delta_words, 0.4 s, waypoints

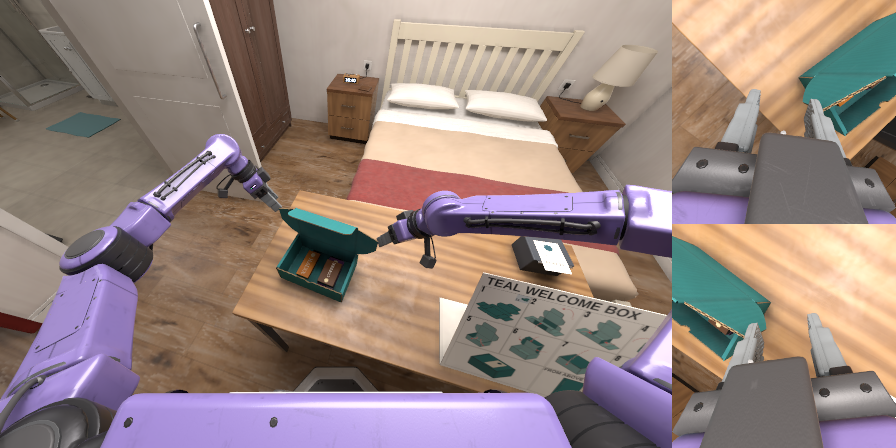R 156 537 364, -33 90 30, 90 20 38, 50. L -202 536 511, 44 90 -1, 38 -20 -90, 50. Base. Head 0 52. Camera 716, 0 79 62, 100 0 0

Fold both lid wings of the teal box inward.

R left 28 down 7 near 41 tipaway 0 open 1 L left 9 down 7 near 49 tipaway 0 B500500500 E500500
